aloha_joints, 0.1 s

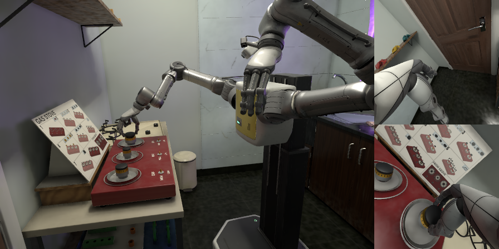R joints 101 67 -108 114 58 -52 77, 695 -240 139, 1 -9 -100, 100 8 0, 51, tips 13 16 134, 26 84 135, 7 84 135, -11 46 60. L joints 110 120 -62 117 -88 111 -120, 343 480 407, 0 0 -100, -71 -70 0, 104, tips 9 10 133, 25 -112 135, 6 -113 135, -11 -113 131. Torso joints 657. Base. Camera 643 1016 535, -21 -94 -28, -97 23 -4
[1.919, 2.097, -1.089, 2.044, -1.543, 1.937, -2.101, 1.00, 0.009, 0.010, 0.133, 0.025, -0.112, 0.135, 0.006, -0.113, 0.135, -0.011, -0.113, 0.131, 1.762, 1.177, -1.889, 1.997, 1.018, -0.912, 1.351, 0.50, 0.013, 0.016, 0.134, 0.026, 0.084, 0.135, 0.007, 0.084, 0.135, -0.011, 0.046, 0.060, 0.657, 0.000, 0.000, 0.000]

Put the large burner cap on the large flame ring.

[1.919, 2.097, -1.088, 2.044, -1.543, 1.937, -2.101, 1.00, 0.009, 0.010, 0.133, 0.025, -0.112, 0.135, 0.006, -0.113, 0.135, -0.011, -0.113, 0.131, 1.764, 1.160, -1.895, 2.002, 0.999, -0.942, 1.362, 0.36, 0.014, 0.031, 0.132, 0.025, 0.076, 0.134, 0.007, 0.077, 0.134, -0.011, 0.045, 0.061, 0.657, 0.000, 0.000, 0.000]
